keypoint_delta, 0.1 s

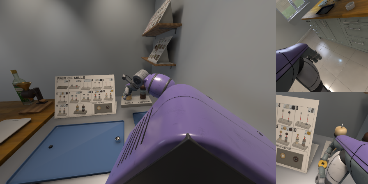R -99 309 607, -46 89 -5, -11 0 99, 7, tips 18 31 106, 18 63 108, 6 45 66, -10 42 59. L -376 218 -499, 0 100 0, 96 0 -29, 96, tips 15 12 123, 21 -106 124, 4 -106 125, -13 -107 122. Base. Head -73 24. Camera 1354, 0 40 92, 100 0 0

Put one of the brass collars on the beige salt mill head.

R510486529496501525504501511t500504498i501496498m500500499r500500499 L500500500 B500500500
